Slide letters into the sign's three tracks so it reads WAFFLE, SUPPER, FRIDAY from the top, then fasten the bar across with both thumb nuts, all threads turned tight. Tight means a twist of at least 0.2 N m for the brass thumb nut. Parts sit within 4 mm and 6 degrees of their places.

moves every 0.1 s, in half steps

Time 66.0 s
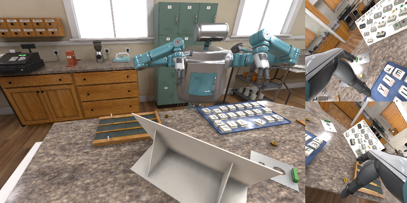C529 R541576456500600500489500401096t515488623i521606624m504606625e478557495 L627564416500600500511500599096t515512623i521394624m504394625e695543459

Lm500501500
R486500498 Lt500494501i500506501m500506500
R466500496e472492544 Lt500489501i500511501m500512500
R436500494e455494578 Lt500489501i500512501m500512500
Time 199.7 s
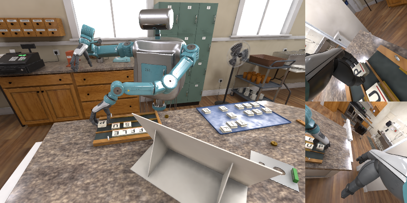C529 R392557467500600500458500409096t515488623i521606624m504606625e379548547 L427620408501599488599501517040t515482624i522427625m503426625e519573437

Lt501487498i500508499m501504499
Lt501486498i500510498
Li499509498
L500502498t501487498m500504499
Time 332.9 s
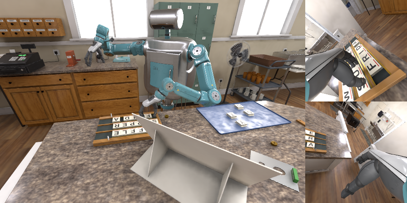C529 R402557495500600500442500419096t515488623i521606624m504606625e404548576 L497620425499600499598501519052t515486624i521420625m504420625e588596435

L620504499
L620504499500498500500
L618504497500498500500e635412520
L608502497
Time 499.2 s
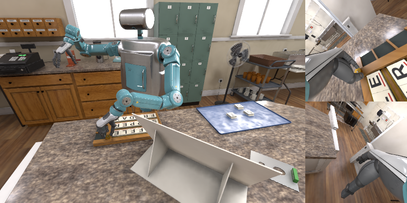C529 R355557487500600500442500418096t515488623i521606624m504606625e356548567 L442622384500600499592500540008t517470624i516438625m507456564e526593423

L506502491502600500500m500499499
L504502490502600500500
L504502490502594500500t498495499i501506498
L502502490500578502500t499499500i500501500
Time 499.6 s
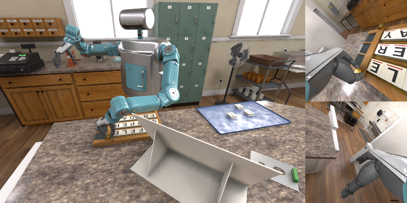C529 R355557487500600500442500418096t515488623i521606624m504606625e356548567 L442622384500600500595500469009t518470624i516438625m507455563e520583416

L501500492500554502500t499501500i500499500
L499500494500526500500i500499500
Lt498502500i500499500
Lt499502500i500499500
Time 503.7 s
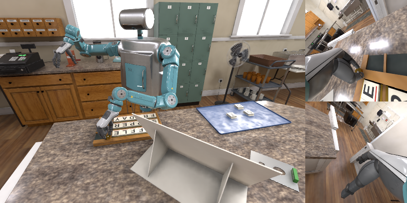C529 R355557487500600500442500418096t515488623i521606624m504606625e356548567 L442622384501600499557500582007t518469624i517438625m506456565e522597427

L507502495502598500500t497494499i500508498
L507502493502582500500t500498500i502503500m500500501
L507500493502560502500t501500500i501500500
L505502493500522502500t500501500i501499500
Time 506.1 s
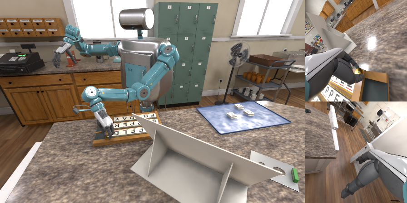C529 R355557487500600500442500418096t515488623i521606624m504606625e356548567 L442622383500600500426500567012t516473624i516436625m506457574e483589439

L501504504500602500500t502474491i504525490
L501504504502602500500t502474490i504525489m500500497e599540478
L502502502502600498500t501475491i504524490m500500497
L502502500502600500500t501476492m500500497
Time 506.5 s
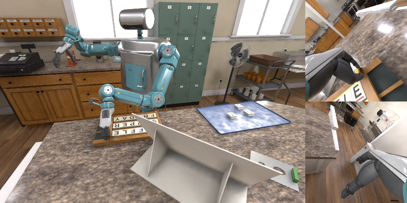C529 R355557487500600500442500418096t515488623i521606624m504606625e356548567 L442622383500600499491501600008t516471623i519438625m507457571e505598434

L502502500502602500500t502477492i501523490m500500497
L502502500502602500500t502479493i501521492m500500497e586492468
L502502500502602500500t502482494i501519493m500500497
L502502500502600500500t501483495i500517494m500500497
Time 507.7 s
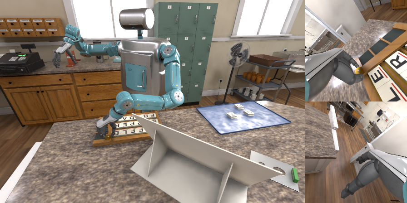C529 R355557486500600500442500418096t515488623i521606624m504606625e356548567 L442622383500600500598500521014t516474624i517433625m507457567e527590420

Li500498500m500500501
L500500500500490500500t500501500i499499500m500500504
L500500500500476500500t499501500i498499500m500500505
L500500500500448500500i498498500m500500505
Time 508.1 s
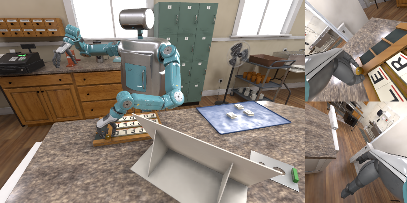C529 R355557486500600500442500418096t515488623i521606624m504606625e356548567 L442622383500600500596500529017t516476624i516431625m507457570e527591421

L500500500500418500500
L500500500500400500500m500500502
L498500500500394500500
L498500500498394500500
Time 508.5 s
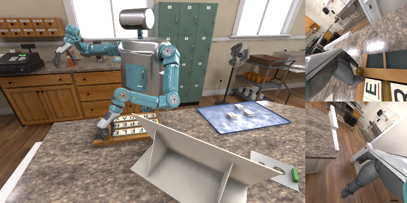C529 R355557487500600500442500418096t515488623i521606624m504606625e356548567 L442622383500600501556499583019t515477624i515430625m507457573e521597427

L500498500498394500500
L500498500498394498500
L500500500500394498500
L500500502500396498500
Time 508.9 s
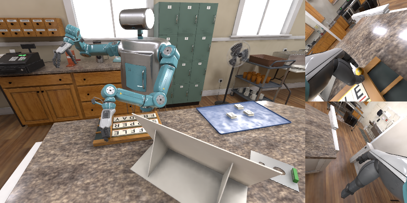C529 R355557486500600500442500418096t515488623i521606624m504606625e356548567 L443622383499600501481499598019t515477624i515430625m507457574e502597434

L500500502500396498500i500502500
L498498498498396498500t500499500i500503499e392446529
L500498498498400498500t500492499i501509498m500500499e389430534
L499502506500420498500t500497500i500504500m500500501e414428520
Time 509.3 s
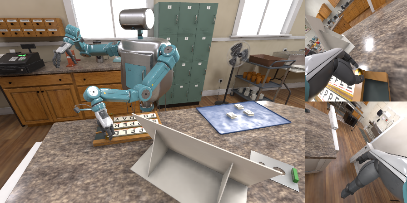C529 R355557486500600500442500418096t515488623i521606624m504606625e356548567 L443622382499600500418499557015t515475624i515434624m507457573e480586440

L499502508500446498500t500502501
L500502502500480498500t500500501
L500500500500512498500t501483496i502516495m500499498
L500500502500524500500t503467488i505530487m500500497
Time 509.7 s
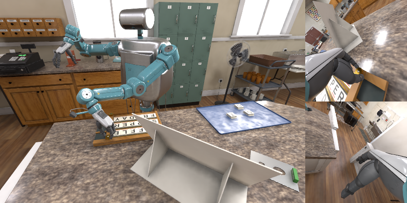C529 R355557486500600500442500418096t515488623i521606624m504606625e356548567 L443622383500600500408500539013t515474624i515435625m507457574e475580440

L500500502500520500500t504465485i506532485m500500497
L500500500500524500500t502470488i505528487m500500497e520524499
L500498500500540500500t502473490i504526489m500500497e540538492
L500500500500538500500t502476491i504523491m500500497
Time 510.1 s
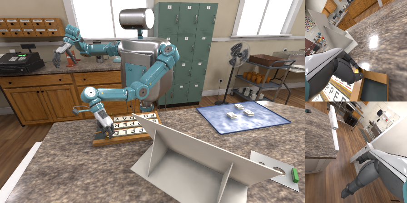C529 R355557486500600500442500418096t515488623i521606624m504606625e357548567 L442622383500600500420500560008t516470624i516438625m507456570e480587441

L500500502500520500500t501480493i503519493m500500497
Lt501483495i502516495m500500497
Lt501486496i501514495m500500497
Lt501488497i501512496m500500497
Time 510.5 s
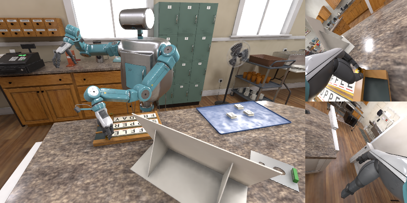C529 R355557486500600500442500418096t515488623i521606624m504606625e356548567 L442622383500600499425500567009t515470624i517437625m507456566e483589441

L500500500502516500500t502478492i502522491m500499498e520508487
L500500498500540500500t503469487i504530486e551522474
L500500500500556500500i506531486m500499499e563528474
L500500500500560500500t503468486i506532485
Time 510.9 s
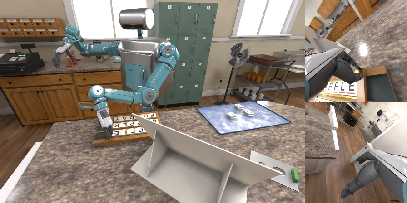C529 R355557486500600500442500418096t515488623i521606624m504606625e356548567 L442622383500600500444500583009t516470624i516438625m507455564e491593437

L500500500502546500500
hold
L500500500500504500500
hold
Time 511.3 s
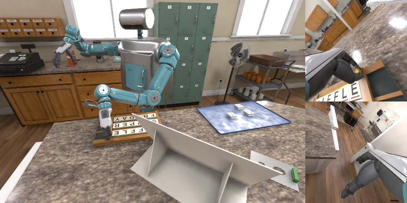C529 R355557486500600500442500418096t515488623i521606624m504606625e356548567 L442622383500600500462500592008t516470624i516438625m507455563e496596436

hold
L500500498500516500500
L500500498500540500500
L500500500500556500500
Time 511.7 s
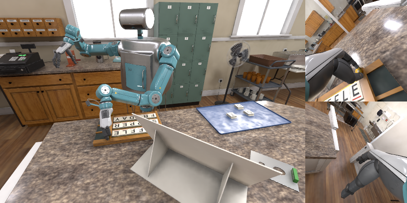C529 R355557487500600500442500418096t515488623i521606624m504606625e356548567 L442622383500600500475500597009t516470624i516438625m507455563e500597435

L500500498500560500500e558512483
L500500498500546500500
hold
L500500498502504502500
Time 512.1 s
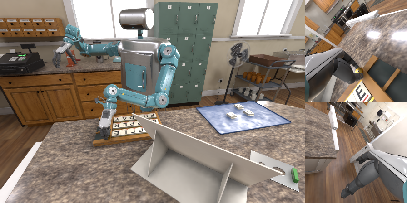C529 R355557487500600500442500418096t515488623i521606624m504606625e356548567 L442622383501600499506501600009t516470624i516438625m507455563e508599433

hold
L500500500500500500500
L500500500500516500500
L500500500500540500500
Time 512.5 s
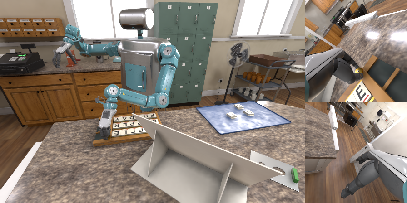C529 R355557486500600500442500418096t515488623i521606624m504606625e356548567 L442622383500600500510500599009t515470624i516438625m507455563e509599433

L502500500500556500500
L500500500500560500500
L500500498500546500500
L500500498500522500500
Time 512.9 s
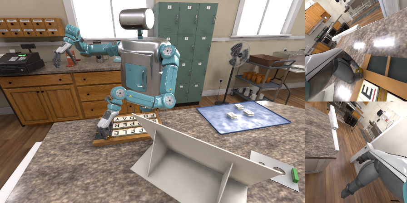C529 R355557486500600500442500418096t515488623i521606624m504606625e356548567 L442622383500600500547500588009t516470624i516438625m507455563e518599430

hold
hold
L500500500502524500500
L500500500502550500500
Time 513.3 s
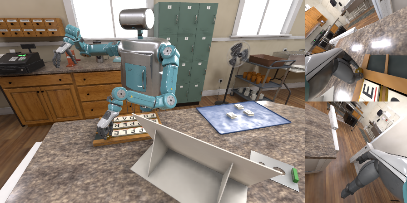C529 R355557487500600500442500418096t515488623i521606624m504606625e356548567 L442622383500600500555500583009t516470624i516438625m507455563e520598429

L500500500500560500500
L500500500500558500500
L500500498500536500500t504467486
hold
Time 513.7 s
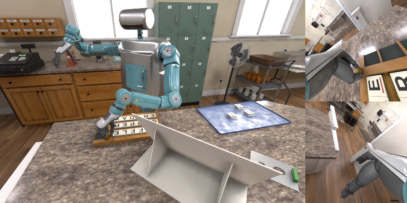C529 R355557486500600500442500418096t515488623i521606624m504606625e356548567 L442622383500600500582500557009t516470624i516438625m507455563e525595425

hold
L500500500
L500500500500506500500
L500500500500526500500
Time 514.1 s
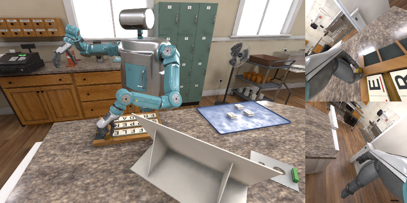C529 R355557487500600500442500418096t515488623i521606624m504606625e356548567 L442622383500600500582500557009t516470624i516438625m507455563e526595425

L500500500500548500500
L500500500500558500500
L500500500502556500500
L500500500502536500500
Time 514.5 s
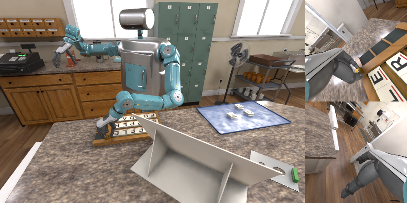C529 R355557486500600500442500418096t515488623i521606624m504606625e356548567 L442622383500600500597500525009t517470624i516438625m507455563e526590421

L500500500500514500500
hold
hold
L500500500500524500500
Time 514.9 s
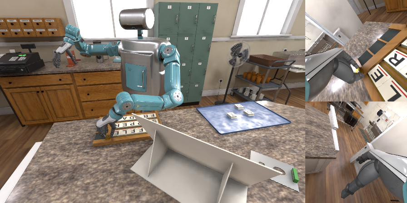C529 R355557486500600500442500418096t515488623i521606624m504606625e356548567 L442622383500600500599500514009t517470624i516438625m507455563e526590420

L500500500500550500500
L500500500500560500500
L500500500500556500500
L500500500500536500500
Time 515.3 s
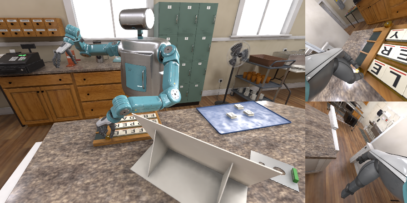C529 R355557486500600500442500418096t515488623i521606624m504606625e356548567 L442622384500600500597500476009t517470624i516438625m507455563e521585417

hold
L498500500500502500500
hold
hold
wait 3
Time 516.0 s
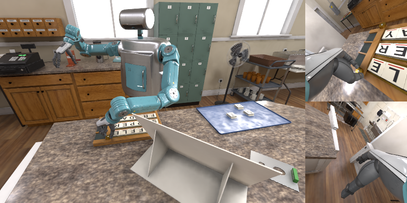C529 R355557486500600500442500418096t515488623i521606624m504606625e356548567 L442622384500600500595500470009t517470624i516438625m507455563e520584416

L500500500500526500500
L500500500500550500500
L498500500500560498500
L500500500500558500500
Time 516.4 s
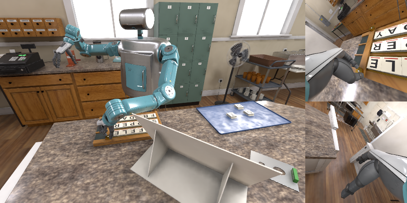C529 R355557486500600500442500418096t515488623i521606624m504606625e356548567 L442622384500600500583500444009t517470624i516438625m507455563e512578414

L500498500500536500500
hold
hold
L500500500500512500500
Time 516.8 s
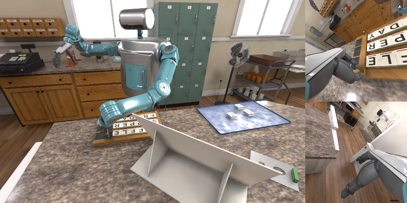C529 R355557486500600500442500418096t515488623i521606624m504606625e356548567 L442622384500600500573500431009t517470624i516438625m507455563e507575413

L500500500500522500500t501468486
L500498500500518500500
hold
hold
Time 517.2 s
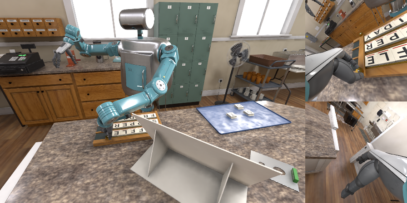C529 R355557486500600500442500418096t515488623i521606624m504606625e356548567 L442622384500600500565501424009t517470624i516438625m507455563e503571413

hold
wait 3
L498498498
hold
hold
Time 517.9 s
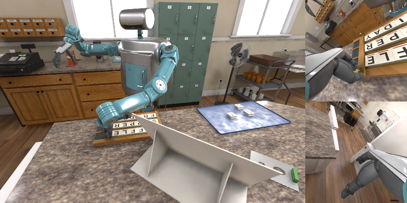C529 R355557487500600500442500418096t515488623i521606624m504606625e356548567 L442622384500600501565501424009t517470624i516438625m507455563e503571413

hold
Lt500483495i503517494
L500496500t500501500i500501500
L500494500i500499500
Lt499501500i499499500
Lt500501500i500499500
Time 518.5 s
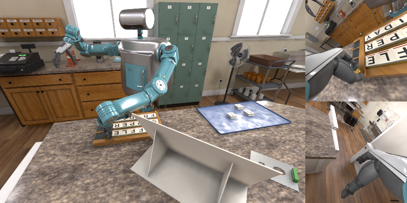C529 R355557486500600500442500418096t515488623i521606624m504606625e356548567 L442621383500600500565501424012t517472624i516435625m507455563e503571413

L500500500t500502500i500498500
Lt499506500i500493500m500501504
Lt498505500i499494500m500502507
Li499497500m500502507
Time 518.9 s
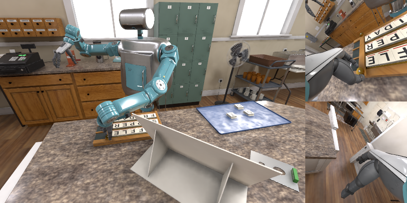C529 R355557486500600500442500418096t515488623i521606624m504606625e356548567 L442621383500600500565500424018t517476624i516431626m507456565e503571413

Lt499500500m499500506
Lm499499504
L500502500m500500502
Lm500500502
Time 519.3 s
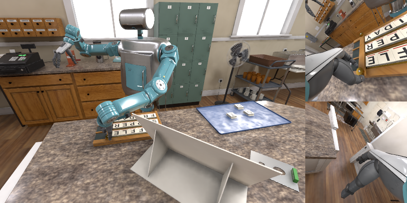C529 R355557486500600500442500418096t515488623i521606624m504606625e356548567 L442622383500600500565500424019t516477624i515429626m506457573e503571413

hold
hold
L502500500500464500500
L502500498498426498500
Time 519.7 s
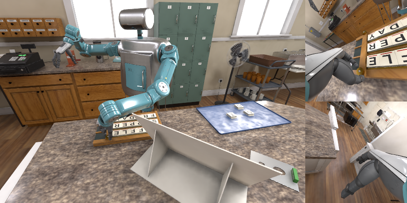C529 R355557486500600500442500418096t515488623i521606624m504606625e356548567 L442622383500600500572500430019t516477624i515429626m506457574e506574413

L504500499500408500500
L502500500500404502500
L500500502500404502500
L500500502502404502500
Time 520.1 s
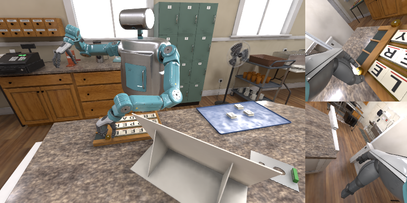C529 R355557486500600500442500418096t515488623i521606624m504606625e356548567 L443622383501600499600499502019t516477624i515429626m506457574e524586418

L500500500502402502500
L498500500500402500500
L498500502500402500500
L498500502500402500500
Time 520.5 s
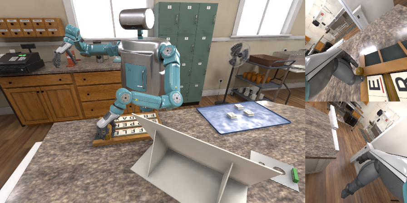C529 R355557486500600500442500418096t515488623i521606624m504606625e356548567 L443622383500600500580500561019t515477624i515429626m506457574e526594424

L498500500500402500500
L500500500500402500500
L500502500500402498500
L500502500500404498500
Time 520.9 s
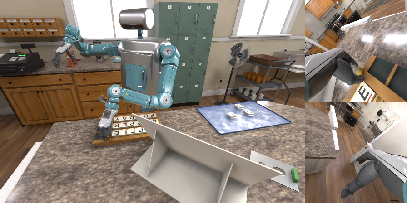C529 R355557486500600500442500418096t515488623i521606624m504606625e356548567 L442622383499600500511500599019t515477624i515429626m506457574e513598430

L500502502500430498500
L500502502500464498500
L500504502500486498500
hold
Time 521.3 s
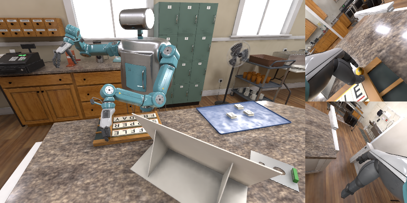C529 R355557486500600500442500418096t515488623i521606624m504606625e356548567 L443622383499600500485500599019t515477624i515429626m506457574e504597433

L500502500
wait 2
Lt500498500i500502500
Lt500495500i500506500
hold
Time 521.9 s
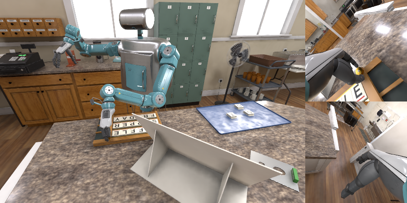C529 R355557486500600500442500418096t515488623i521606624m504606625e356548567 L443622383500600500485500599016t516475624i515431626m506457574e504597433

Lt499495500i500506500
Lt499496500i500506500
Lt500501500i500504500
Lt501490497i502511496m500499499
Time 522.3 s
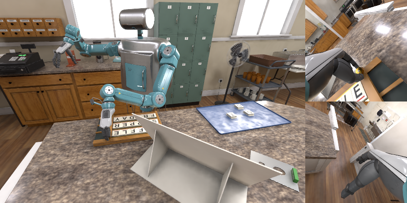C529 R355557486500600500442500418096t515488623i521606624m504606625e356548567 L443622383500600500485500599012t515473625i515436626m506457574e504597433

Lt502476492i504523491m500500497
Lt504465485i506532484m500500497
Lm500500497
Li506532484m500500497
Lm500500497
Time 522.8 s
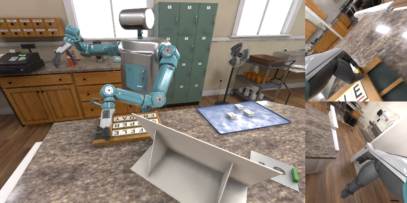C529 R355557486500600500442500418096t515488623i521606624m504606625e356548567 L443622383500600500485500599008t515470624i516438625m506456570e504597433

Lm500500497
hold
L500500500500520500500m500500497
L500500500500544500500
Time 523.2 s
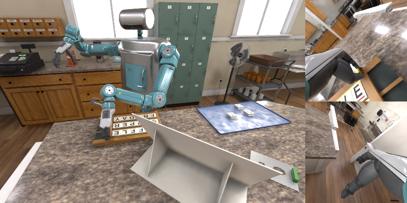C529 R355557486500600500442500418096t515488623i521606624m504606625e356548567 L443622383500600500491500600008t515470624i516438625m506456567e505598433

L500500500500558500500m500500497
L498500500500560500500e554498480
L498500500500540500500
L498500500500516500500m500499498
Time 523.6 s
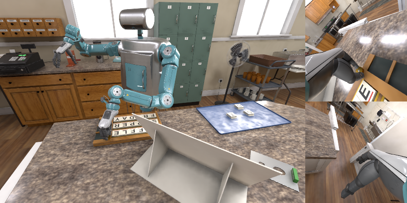C529 R355557486500600500442500418096t515488623i521606624m504606625e356548567 L443622383500600500528500596008t519470624i515438625m507456564e515598430

hold
hold
L498500500500516502500
L500500500500532502500
